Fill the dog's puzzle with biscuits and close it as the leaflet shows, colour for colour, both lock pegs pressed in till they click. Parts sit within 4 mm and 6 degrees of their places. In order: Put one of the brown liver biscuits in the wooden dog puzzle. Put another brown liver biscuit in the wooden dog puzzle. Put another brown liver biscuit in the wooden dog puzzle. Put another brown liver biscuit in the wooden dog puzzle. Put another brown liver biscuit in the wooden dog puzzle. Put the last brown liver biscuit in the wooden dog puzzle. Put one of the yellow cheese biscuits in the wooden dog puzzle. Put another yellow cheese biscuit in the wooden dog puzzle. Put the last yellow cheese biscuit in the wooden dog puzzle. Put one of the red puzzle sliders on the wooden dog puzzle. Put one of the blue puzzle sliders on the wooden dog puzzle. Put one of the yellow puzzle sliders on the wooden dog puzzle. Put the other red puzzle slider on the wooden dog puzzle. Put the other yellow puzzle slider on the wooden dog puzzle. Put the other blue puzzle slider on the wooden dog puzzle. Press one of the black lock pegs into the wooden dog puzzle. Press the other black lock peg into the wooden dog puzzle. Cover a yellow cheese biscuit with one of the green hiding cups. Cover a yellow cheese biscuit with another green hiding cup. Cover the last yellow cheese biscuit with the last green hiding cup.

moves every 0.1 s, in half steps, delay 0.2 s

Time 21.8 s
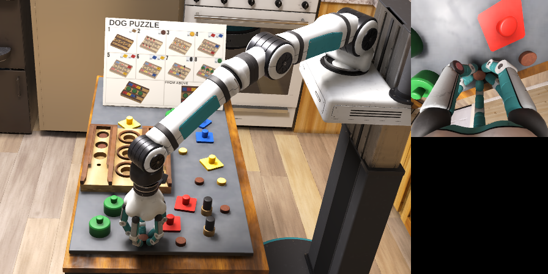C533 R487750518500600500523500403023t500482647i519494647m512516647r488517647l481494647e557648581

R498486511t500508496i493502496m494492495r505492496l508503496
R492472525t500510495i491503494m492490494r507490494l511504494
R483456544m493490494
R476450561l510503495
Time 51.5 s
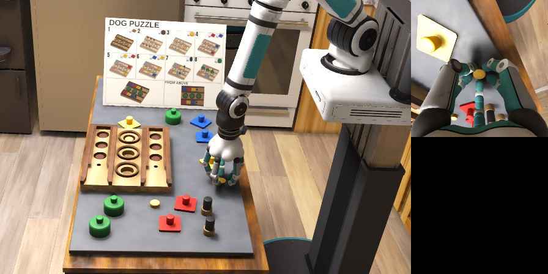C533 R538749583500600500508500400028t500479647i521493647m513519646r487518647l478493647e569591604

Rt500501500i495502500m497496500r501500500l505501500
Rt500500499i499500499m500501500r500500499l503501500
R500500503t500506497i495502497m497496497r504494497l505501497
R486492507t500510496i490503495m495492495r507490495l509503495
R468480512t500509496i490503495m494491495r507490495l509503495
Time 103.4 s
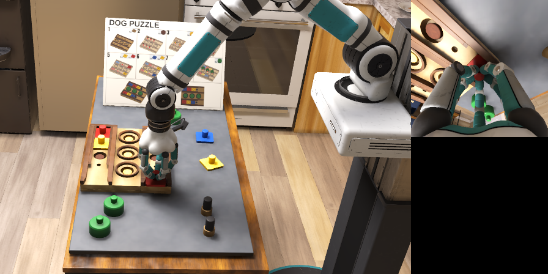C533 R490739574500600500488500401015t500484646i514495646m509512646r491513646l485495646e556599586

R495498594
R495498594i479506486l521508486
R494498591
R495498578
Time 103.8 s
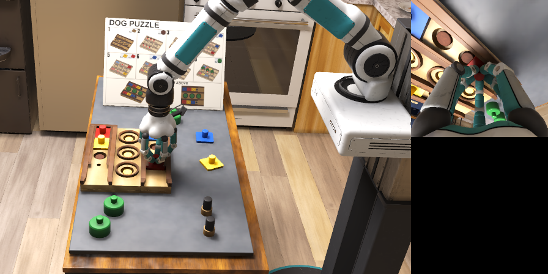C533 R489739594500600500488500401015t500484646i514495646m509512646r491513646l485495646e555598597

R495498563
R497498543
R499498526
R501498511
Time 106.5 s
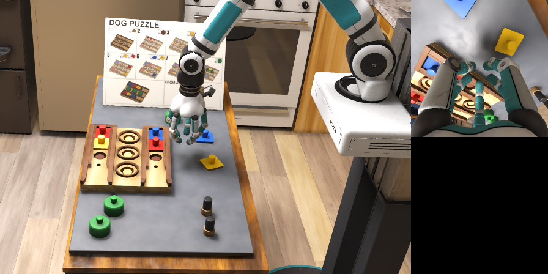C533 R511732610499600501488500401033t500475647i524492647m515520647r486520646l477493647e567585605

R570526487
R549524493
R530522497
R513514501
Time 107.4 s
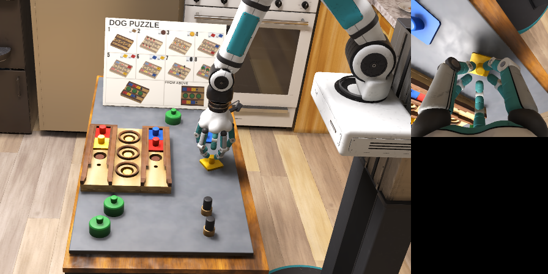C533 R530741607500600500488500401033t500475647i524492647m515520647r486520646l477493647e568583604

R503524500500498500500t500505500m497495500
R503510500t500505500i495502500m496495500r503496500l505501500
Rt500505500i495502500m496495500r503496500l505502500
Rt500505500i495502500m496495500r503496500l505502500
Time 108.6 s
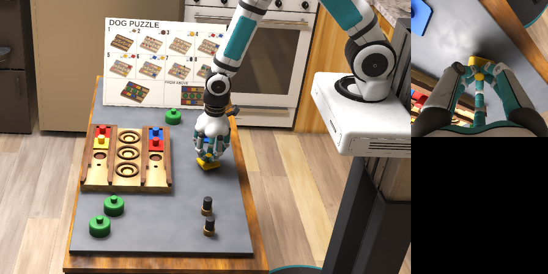C533 R526741601499600500485500401016t500485646i514495646m510512647r491513647l484495647e567585601

R434468421498526499500
R432474419497526500500
R432480419499526502500
R435488419499526502500
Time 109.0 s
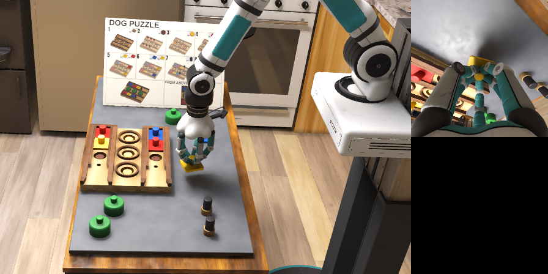C533 R513733584500600501469501405015t500485646i514495646m510512647r491513647l485495647e567585592

R438498425499522502500
R445510433499518502500
R460516452499512502500
R475516470
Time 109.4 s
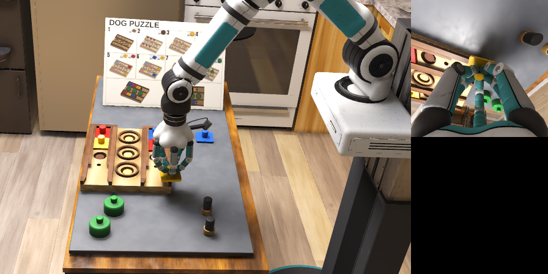C533 R499731566500600501452501412015t500485646i514495646m510512647r491513647l485495647e563591583

R489508488i480507487m484482485
hold
hold
hold
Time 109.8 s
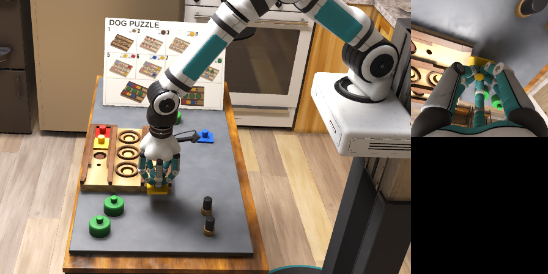C533 R492735558500600501447500415015t500485646i514495646m510512647r491513647l485495647e559597579

R497508503498504499500
R495516506
R498518514500504500500
R499512523r513480485
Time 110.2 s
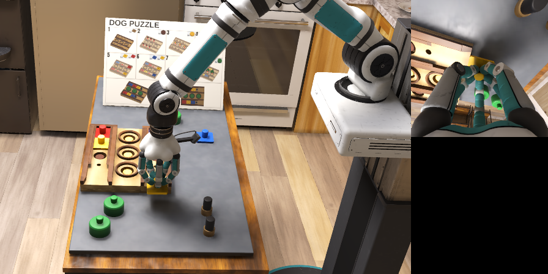C533 R492735558500600500446500416015t500485646i514495646m509512647r491513647l485495647e558598579

R500506540
R498502554
R498500562
R497500567
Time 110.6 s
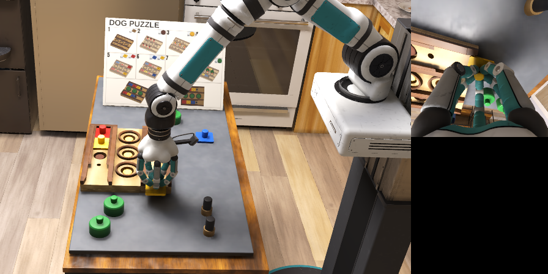C533 R491739563500600500445500417015t500485646i514495646m509512647r490513647l485495647e556599581

R496500574
R495498578
R495498581
R497498580
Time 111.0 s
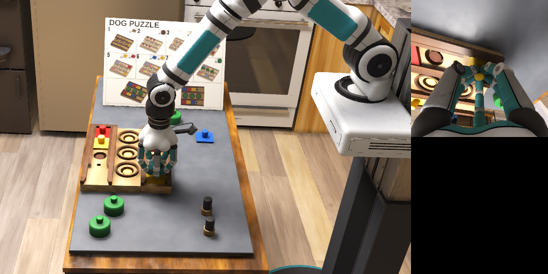C533 R490739577500600500445500417015t500485646i514495646m509512647r491513646l485495646e555599588

R496500571
R498500557
R498498538m483483485l522508486
R499498526
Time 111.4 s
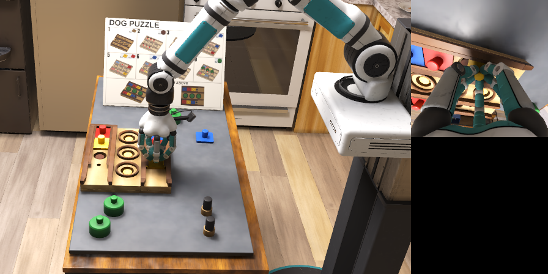C533 R489739594500600500445500417015t500485646i514495646m510512647r491513646l485495646e555598597

hold
hold
hold
R500500503t500508495i489503494m491491493r507489493l512504493
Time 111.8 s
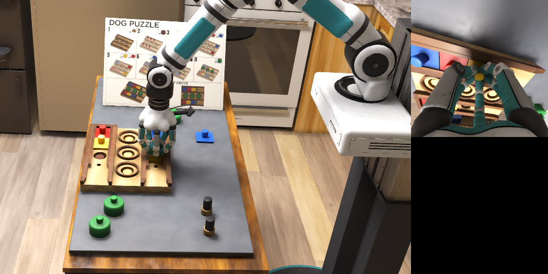C533 R488739600500600500445500417015t500485646i514495646m509512647r491513646l485495646e555599600

R500500506t500501500i499500500m500499500r500499500l501500500
Rt500499500i501500500m500501500r500501500l499500500
Rr500501500
Rt500499499i500500499m500500499r499500499l499500499
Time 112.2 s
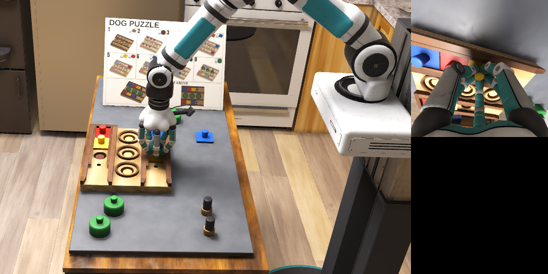C533 R488739600500600500445500417018t500483647i516495647m511513648r490514647l484494647e554599600

Ri500500499m500501499r499500499
R502498501t500495499i504499499m502504499r497504499l495499499
Rt500492500i508497500m505508499r495506500l493498500
Ri508497500m504507499r496505500
R503496503t500497501i504498501m502504501r498503501l497499501
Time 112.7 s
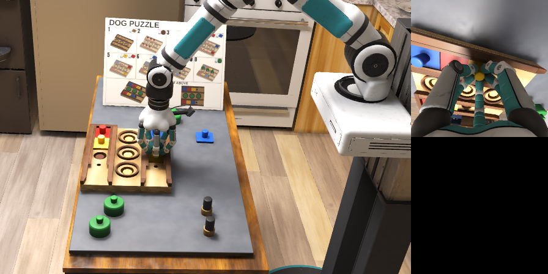C533 R488739600500600500445500417022t500481646i518494646m512515647r489515646l482494646e554599600

R506480505m500501501
R512462511
R527452529
R546452551i500501500
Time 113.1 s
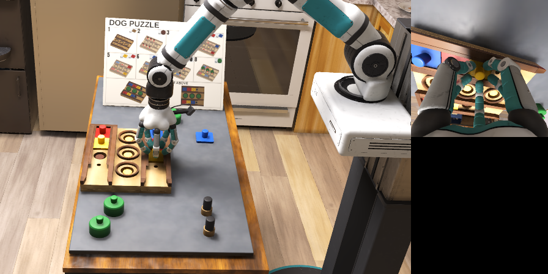C533 R488737600500600500445500417035t500475647i524492647m515521647r485520647l476492647e555597600

R562466568
R572482579
R573498583
R573510583
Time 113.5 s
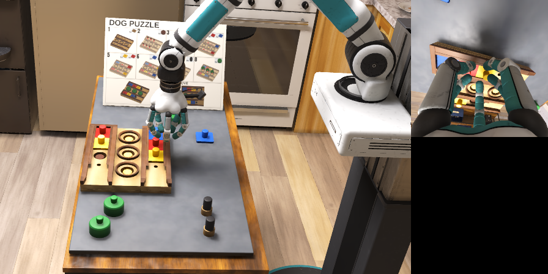C533 R497728610499600500445500417034t500475647i524492647m515520647r485521647l476492647e563588605

R575520582
R572526579
R564534572
R555540562
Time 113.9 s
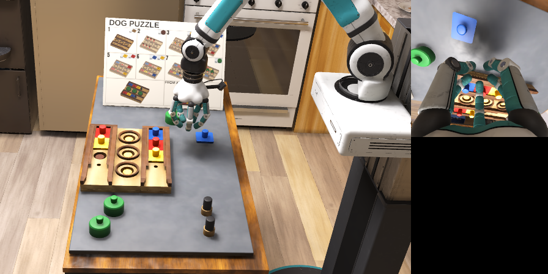C533 R512730628500600500445499417034t500475647i524493647m515520647r485521647l476492647e569584614

R538538541
R523532523
R511518509
R504504501
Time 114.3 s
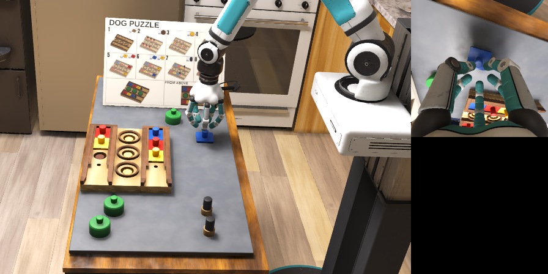C533 R524738641500600499445499417034t500475647i524493647m515520647r485521647l476492647e569586623

hold
hold
hold
hold
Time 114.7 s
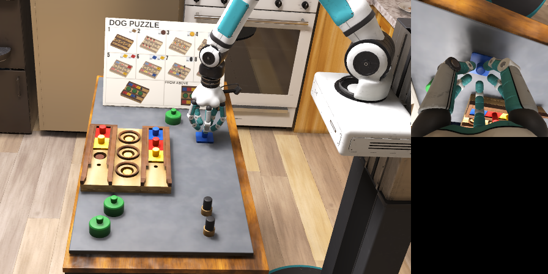C533 R525741642500600500445500417034t500475647i524493647m515520647r485521647l476492647e569588624

hold
R501500498
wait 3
R504514498t500504500i496501500m498496500r502497500l504501500
R507528498500498500500t500506500i495501500m497495500r503495500l505502500
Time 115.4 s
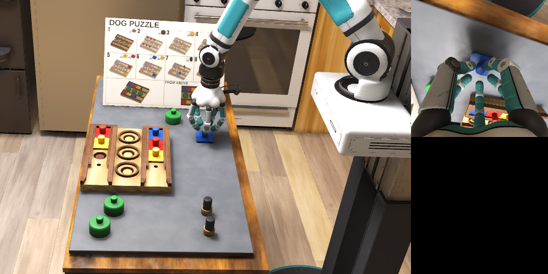C533 R525741642500600500445500417034t500475647i524493647m515520647r485521647l476492647e568588624

R504522498t500506500i495501500m496495500r503495500l505502500
R502510501t500506500i494502500m496495500r504495500l505502500
Rt500506500i495502500m496495500r504495500l505502500
R503500500t500506500i494502500m496495500r504495500l506502500
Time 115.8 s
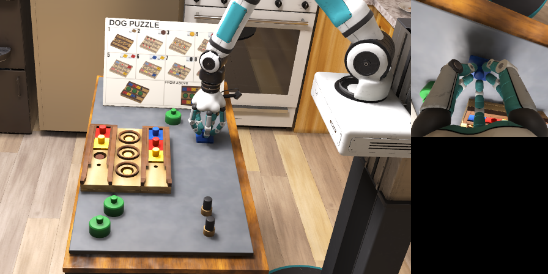C533 R525745642500600500446500416025t500480647i520493647m512516647r488517647l480494647e566591625

Rt500501499i494502499m499499499r501499499l504501499
R501498498t500505497i494502497m495493496r505494496l506502497
R494488489t500512493i486504491m490486490r510487490l515504491
R484474478t500517490i479507485m486480484r514480485l522507485
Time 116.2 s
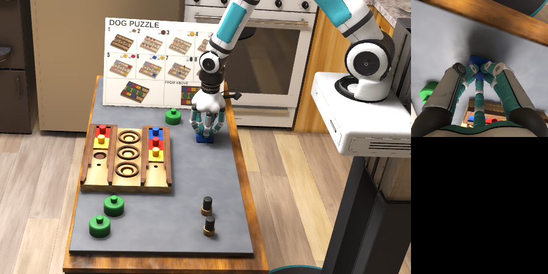C533 R525745642500600500445500416018t500484648i516495648m510514648r490514648l484495648e566591625

R469458462t500518490i478507485m485480484r515480485l523507485
R457450449t500517490r514480485l522507485
R446450437i479507486
R440456429
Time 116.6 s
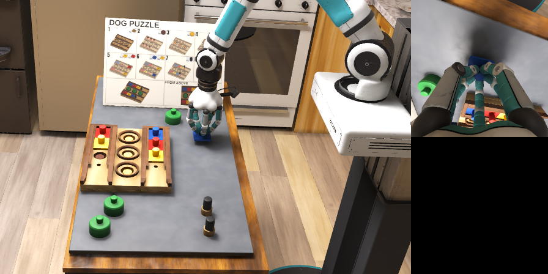C533 R521741637500600500445500416015t500485647i514495646m510513647r491513647l485495647e567588621

R436460425
R436466425
R434470423
R434474423
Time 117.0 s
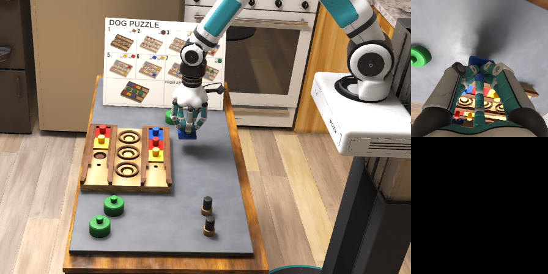C533 R508731622500600501445501416015t500485647i514495646m510513647r491513647l485496647e567585611

R433478422
R433482422
R433486422
R434488421
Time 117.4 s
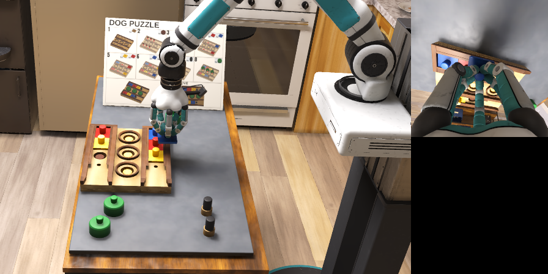C533 R494725605500600501445501416015t500485647i514495646m510513647r491513647l485496647e563588602

R432492419
R431496421
R433502422
R433508422
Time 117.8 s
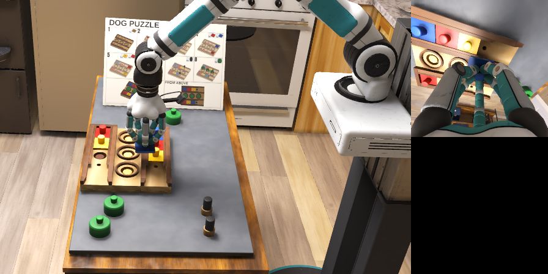C533 R479723587500600501445501416015t500485647i514495646m510513647r491513647l485496647e557596594

R434514423
R434522426
R442530433
R451536444i479508486m484481485
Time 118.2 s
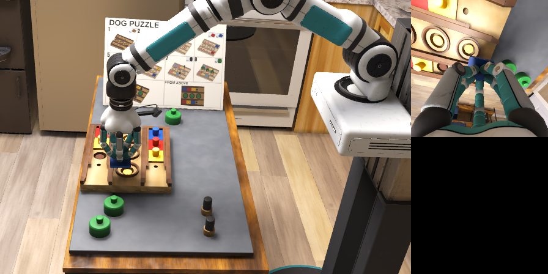C533 R463725569501600501445501416015t500485647i514495646m510513647r491513647l485496647e549609585

R465532461
R479526476
R492512491
hold
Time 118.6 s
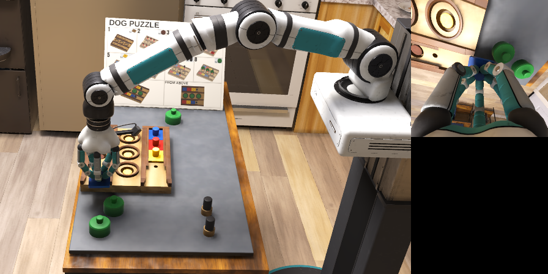C533 R452733556501600501445501416015t500485647i514495646m509513647r491513647l485496647e543629579

hold
hold
R502498501
hold
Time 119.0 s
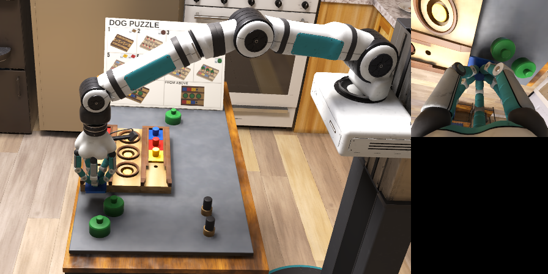C533 R451735555500600500445500416015t500485647i514495646m509513647r491513647l485496647e543632578

R500502503500502500500
R498510506500506500500
R497516513500508500500
R498516520
R501510533
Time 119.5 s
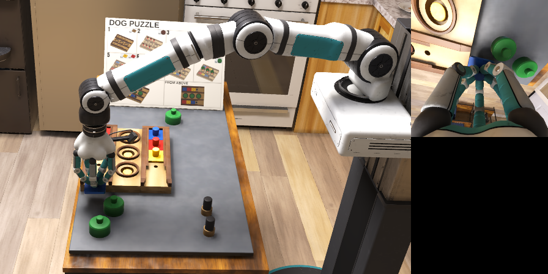C533 R451736555500600500444500417015t500485647i514495646m509513647r491513647l485496647e542634578

R502504547
R499500558
R497498564
R496498568
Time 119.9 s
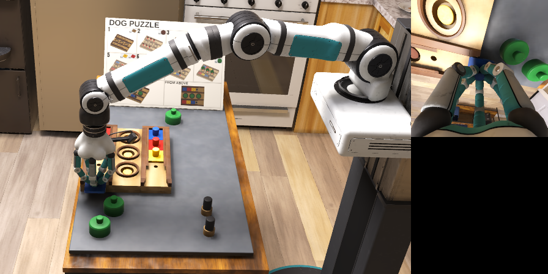C533 R450739561500600500442500418015t500485647i515495646m509513647r490513647l485496647e541635581

R496498577
R495498584
R495498584
R495498575
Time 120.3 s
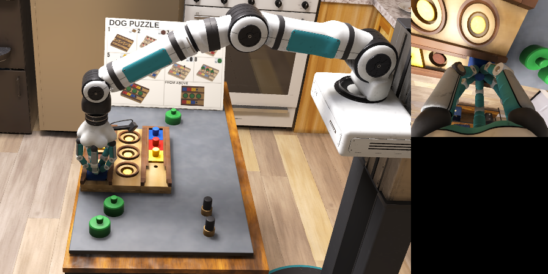C533 R449739576500600500442500418015t500485647i515495646m509513647r491513647l485496647e541633588

R497498564
R497498548
R498498533
R500498518
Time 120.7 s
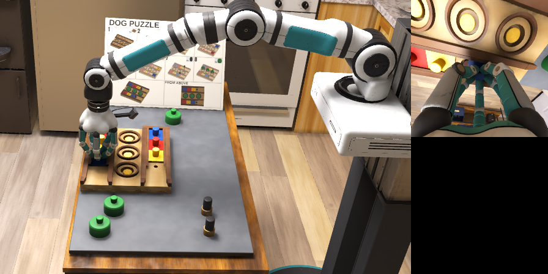C533 R447739592500600500442500418015t500485647i515495646m509513647r491513647l485496647e540633596

hold
hold
hold
R502498501t500508495i489505493m491490493r507489493l512503493
